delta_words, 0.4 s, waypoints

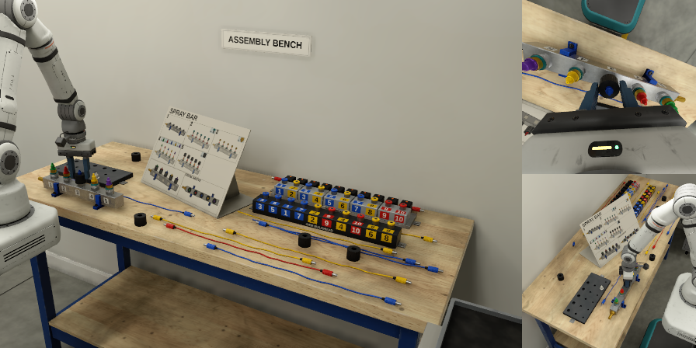R -600 653 1585, 0 100 0, -100 0 9, 38. Base. Camera 741, 1 38 93, 100 -1 0

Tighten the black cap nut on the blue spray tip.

R right 0 ccw 13 open 13 B500500500
